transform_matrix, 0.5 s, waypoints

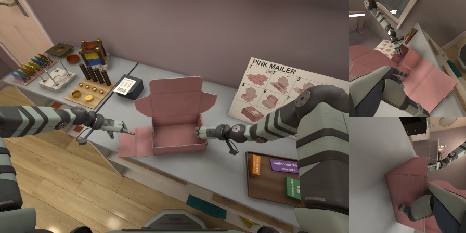R 511 -128 34, 59 10 -80, -10 99 5, 4, tips 15 32 103, 20 47 104, 4 48 103, -10 49 102. L 482 234 63, 5 -18 -98, -8 98 -18, 61, tips 12 11 103, 13 -89 103, 5 -37 63, -8 -34 55. Base. Head 0 54. Camera 122 1 710, 58 0 -81, 0 -100 0
right matrix: -0.800 -0.100 0.592 0.511 -0.047 0.993 0.104 -0.128 -0.598 0.055 -0.800 0.034; gripper: 0.004; thumb: 0.015 0.032 0.103; index: 0.020 0.047 0.104; middle: 0.004 0.048 0.103; ring: -0.010 0.049 0.102
left matrix: -0.996 -0.079 0.051 0.482 -0.087 0.981 -0.175 0.234 -0.036 -0.179 -0.983 0.063; gripper: 0.061; thumb: 0.012 0.011 0.103; index: 0.013 -0.089 0.103; middle: 0.005 -0.037 0.063; ring: -0.008 -0.034 0.055
base: 0.000 0.000 0.000
head: 0.000 0.949

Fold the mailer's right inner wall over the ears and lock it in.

right matrix: -0.801 -0.108 0.589 0.511 -0.056 0.993 0.106 -0.129 -0.596 0.052 -0.801 0.022; gripper: 0.000; thumb: 0.017 0.058 0.089; index: 0.017 0.033 0.097; middle: 0.004 0.044 0.102; ring: -0.010 0.047 0.100
left matrix: -0.995 -0.080 0.051 0.482 -0.088 0.981 -0.173 0.244 -0.036 -0.176 -0.984 0.033; gripper: 0.049; thumb: 0.012 0.003 0.104; index: 0.013 -0.075 0.098
